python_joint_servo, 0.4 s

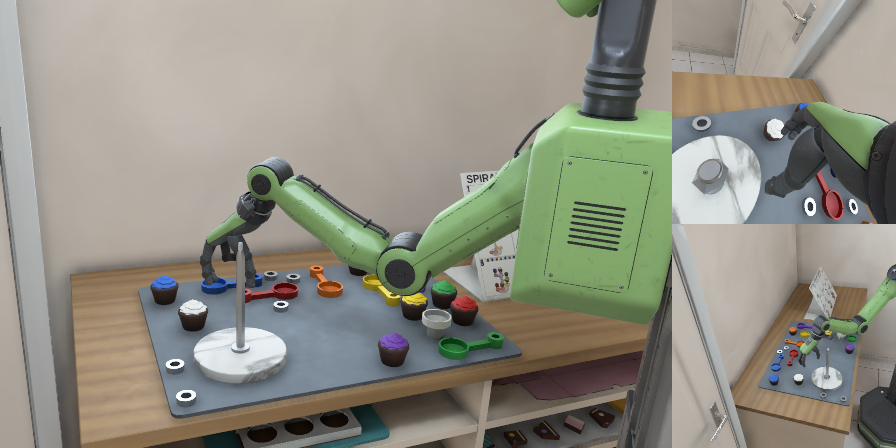R joints 41 3 79 -91 6, 653 -182 128, -14 4 -99, 98 -13 -15, 75, tips 15 2 124, 23 91 126, 7 91 126, -10 40 65. Torso joints 776. Base. Camera 96 874 671, 30 -89 -34, -94 -33 5
arm.servo_j([0.716, 0.049, 1.370, -1.588, 0.112])
arm.gripper.move(0.075)
arm.move_thumb(0.015, 0.002, 0.124)
arm.move_index(0.023, 0.091, 0.126)
arm.move_middle(0.007, 0.091, 0.126)
arm.move_ring(-0.010, 0.040, 0.065)
torso.move(0.776)
base.move(0.000, 0.000, 0.000)

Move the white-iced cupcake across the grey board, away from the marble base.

arm.servo_j([0.849, 0.042, 0.971, -1.208, 0.072])
arm.move_index(0.023, 0.092, 0.126)
arm.move_ring(-0.010, 0.040, 0.066)
